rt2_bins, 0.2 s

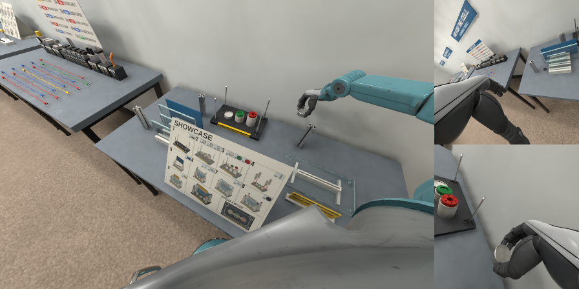R 504 -597 947, 0 0 -100, 94 -34 0, 36, tips 15 19 124, 24 70 125, 6 71 125. L 424 377 1212, 0 0 -100, -100 0 0, 96, tips 15 12 123, 21 -106 124, 4 -106 125. Base. Head -20 52. Camera 128 -26 1389, 58 -21 -79, -34 -94 0

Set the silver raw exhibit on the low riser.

0 137 159 144 128 128 128 197 128 128 128 128 128 128 128 128 128 128 128 128 128 128 128 0 128 128 128 128 128 128 128 128 128 128 128 128 128 128
